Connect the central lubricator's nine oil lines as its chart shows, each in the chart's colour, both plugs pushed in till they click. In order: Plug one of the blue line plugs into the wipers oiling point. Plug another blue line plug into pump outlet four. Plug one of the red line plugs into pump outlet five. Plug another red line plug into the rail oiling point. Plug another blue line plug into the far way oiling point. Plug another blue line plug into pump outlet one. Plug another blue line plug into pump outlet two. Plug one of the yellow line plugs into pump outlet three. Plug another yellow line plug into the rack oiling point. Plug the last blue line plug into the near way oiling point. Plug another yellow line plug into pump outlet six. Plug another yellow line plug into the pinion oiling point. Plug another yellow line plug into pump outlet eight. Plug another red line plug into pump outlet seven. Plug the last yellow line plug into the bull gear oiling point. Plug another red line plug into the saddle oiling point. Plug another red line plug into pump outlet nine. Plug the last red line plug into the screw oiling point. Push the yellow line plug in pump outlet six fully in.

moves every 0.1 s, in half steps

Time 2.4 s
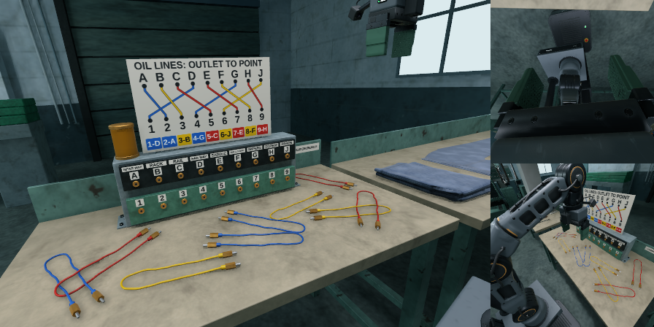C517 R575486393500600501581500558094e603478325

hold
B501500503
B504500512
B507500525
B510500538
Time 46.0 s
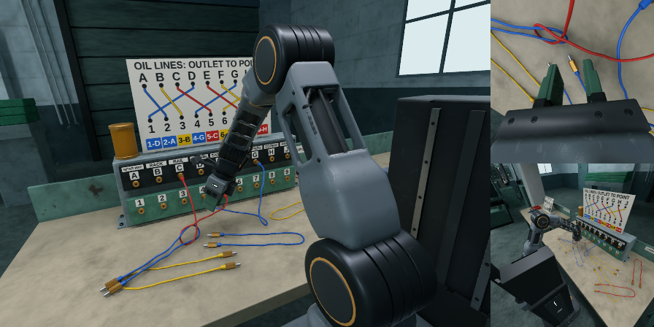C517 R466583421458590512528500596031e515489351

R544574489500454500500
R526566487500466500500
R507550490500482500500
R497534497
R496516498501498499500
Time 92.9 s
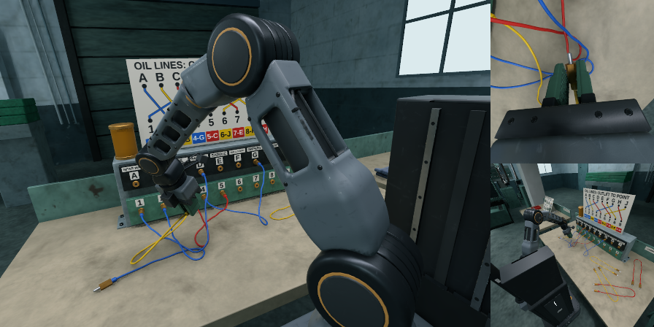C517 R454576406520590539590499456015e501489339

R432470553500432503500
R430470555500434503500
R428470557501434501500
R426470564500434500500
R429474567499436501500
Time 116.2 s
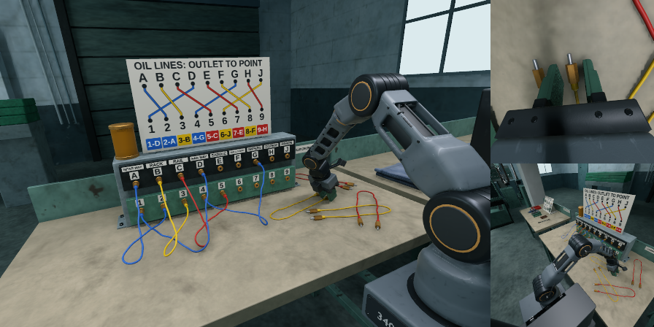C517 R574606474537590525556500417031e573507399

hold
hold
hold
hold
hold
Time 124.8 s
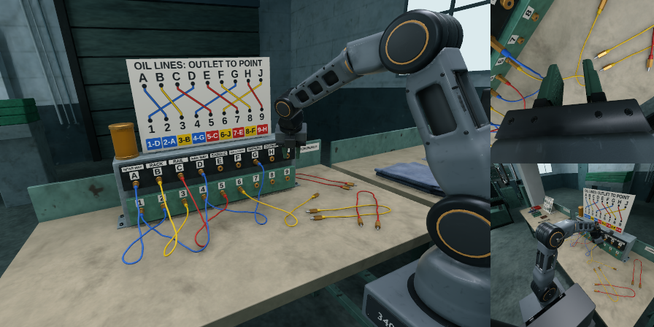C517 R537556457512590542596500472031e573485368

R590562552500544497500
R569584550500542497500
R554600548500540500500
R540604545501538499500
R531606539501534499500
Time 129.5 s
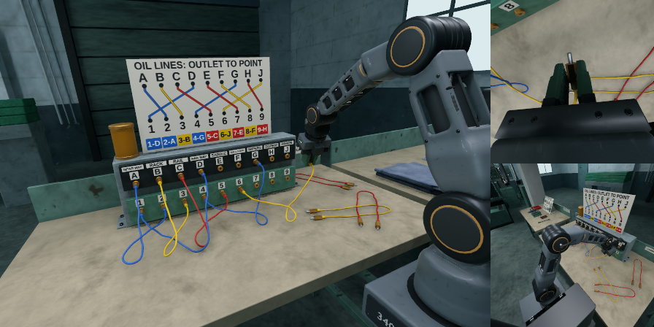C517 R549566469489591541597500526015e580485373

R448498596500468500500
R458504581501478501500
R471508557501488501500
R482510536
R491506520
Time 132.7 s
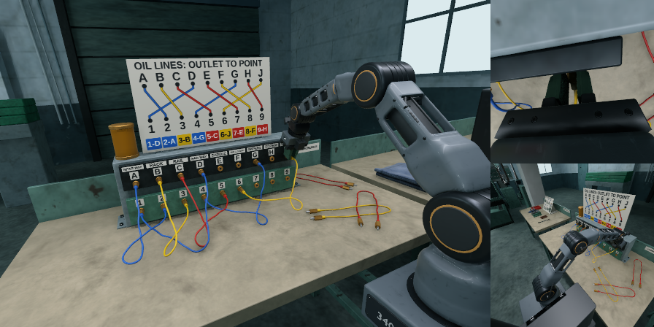C517 R538568492482590540591499541015e573501394

R500498500500500500516
R499498501
hold
hold
hold
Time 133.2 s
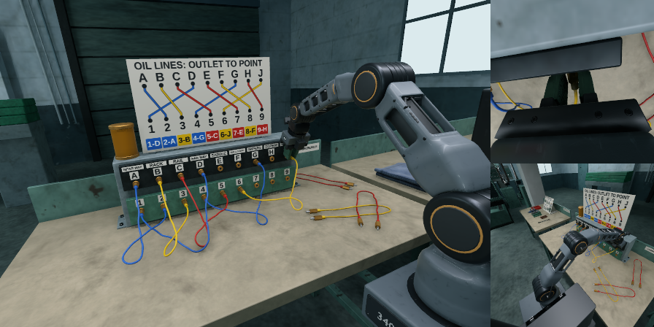C517 R538567492482590540591499541023e572502394

hold
hold
R506488489
R512474472500496500500
R524476444500480500500
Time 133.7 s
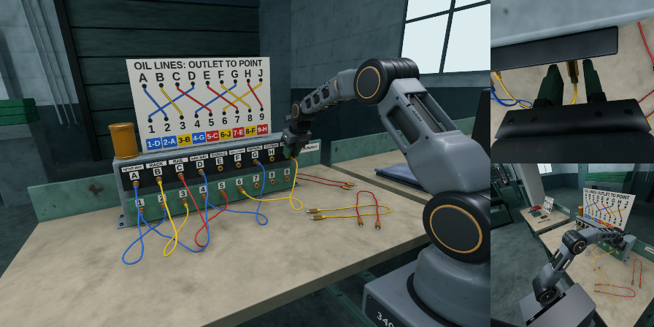C517 R539566490482590540591499542031e574499391

R535488420499462501500
R539504413499450501500
R538520418500444500500
R533536427499440499500
R532548432497438500500
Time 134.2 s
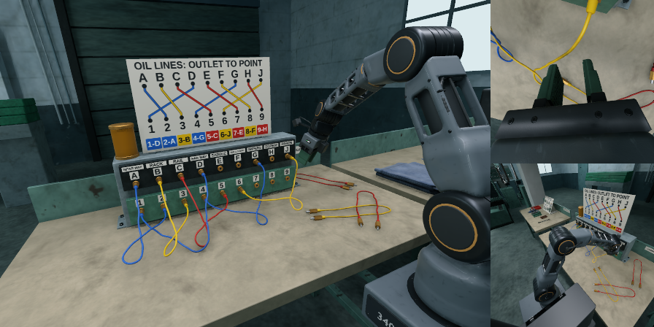C517 R548567467466590528561499579031e582488378

R530560439499436501500
R530570444499434501500
R530580450497436500500
R527584453500440500500
R517576459500452500500
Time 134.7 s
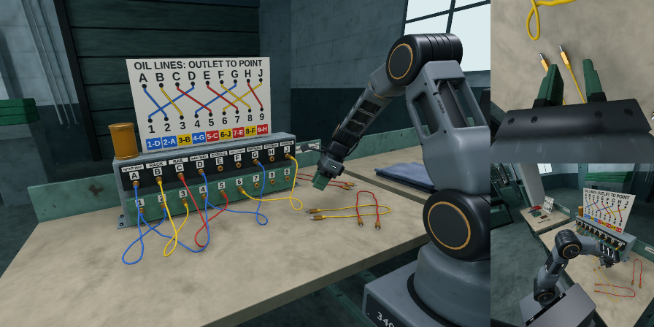C517 R556588452456590502506500600031e585491384

R507564469500466500500
R495546483500482500500
R490530493
R494516497
hold
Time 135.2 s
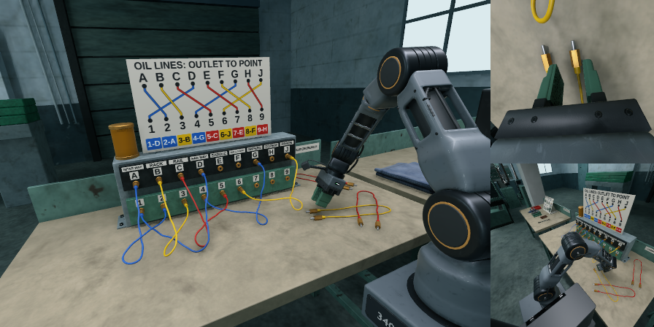C517 R555599448456590495489500599031e584496390

hold
hold
R494510503
R486522505500498497500
R483528505
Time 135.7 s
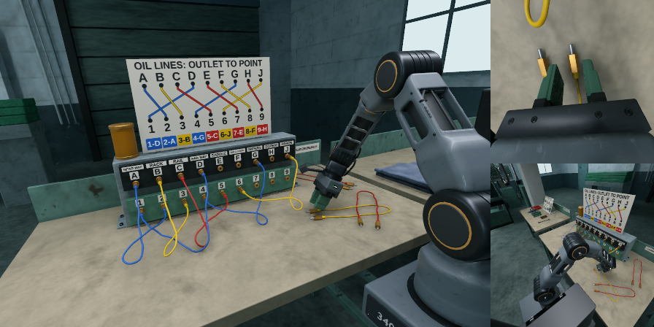C517 R554603449457590495489500599031e583497391

R484524504
R490518501
R494510500
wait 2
R500500500500500500469
hold
R500502500
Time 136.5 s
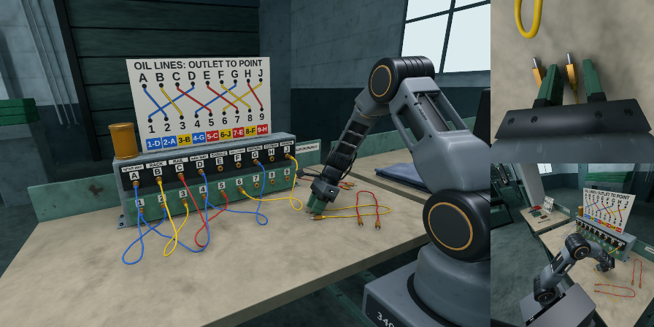C517 R552606449457590495489500599031e582499394

hold
hold
hold
hold
hold
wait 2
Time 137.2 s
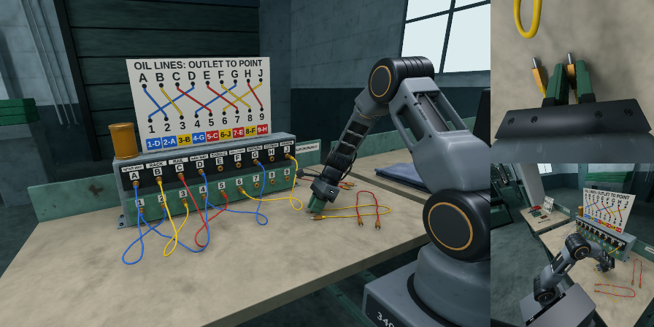C517 R552606449457590495489500599015e582500394

R500476500
R497448503500504500500
R493418507500522500500
R485396514500540500500
R478384521500554500500
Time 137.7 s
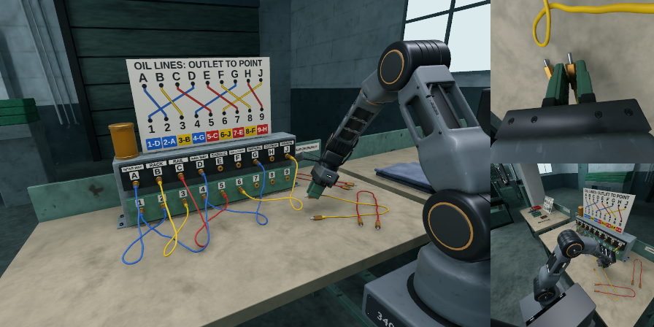C517 R551593450457590500501500600015e583491384

R469384529500564500500
R455404540500566500500
R442434549500564500500
R432476559500562500500
R429518564501562499500
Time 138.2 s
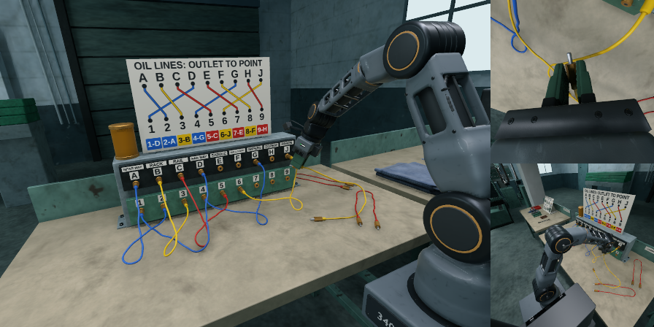C517 R537568462466591526561500579015e578487376

R437558562501562499500
R450582555501558501500
R466584546501546501500
R478576535501532501500
R488558525500518500500
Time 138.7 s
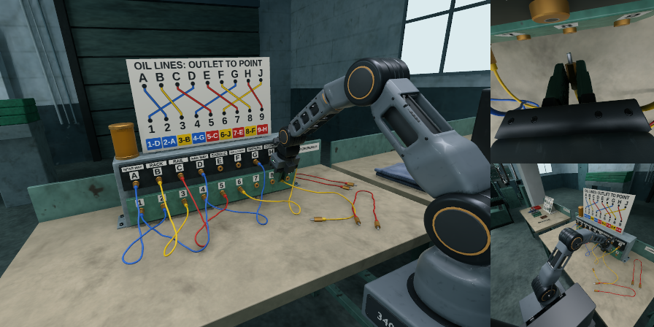C517 R525585476481590538589500545015e566501390

R492540515500506500500
R497520508
hold
hold
hold
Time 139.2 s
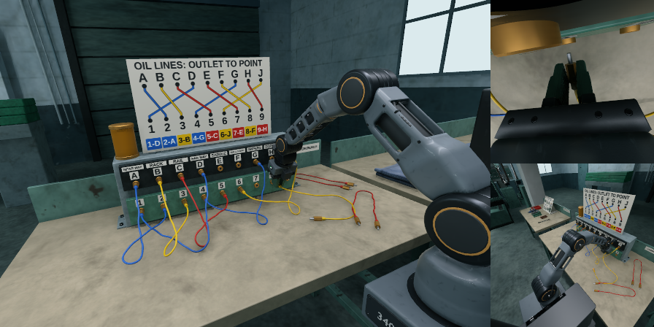C517 R523592479483590539592500540015e564505393

hold
hold
hold
R500502500
R498502504
R498502507
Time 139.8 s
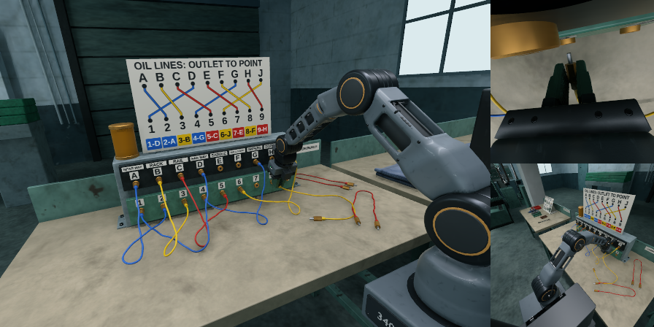C517 R523592479483590539592500540015e564505394

R498500507
R497500506
R497500508
R494500511
R494500511
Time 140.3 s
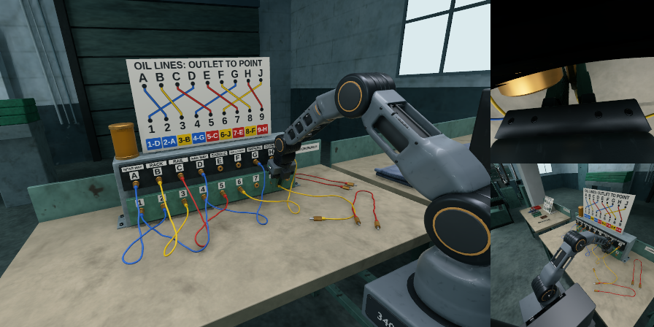C517 R523592482483590539592500540015e564507395

R495500510
R494500511
R493500513
R493500513
R494500514
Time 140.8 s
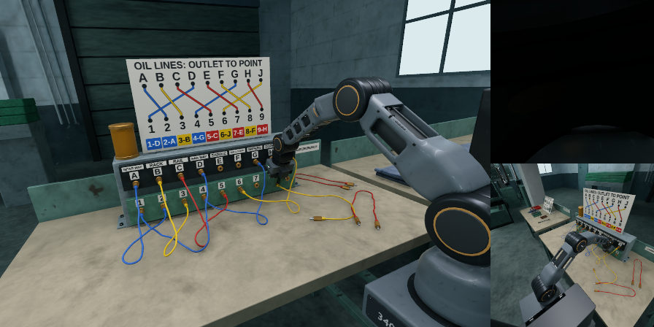C517 R522592484483591538592500540015e563509397

R491500517
R491498517
R499502501500500500500
R500500500500500500500
hold
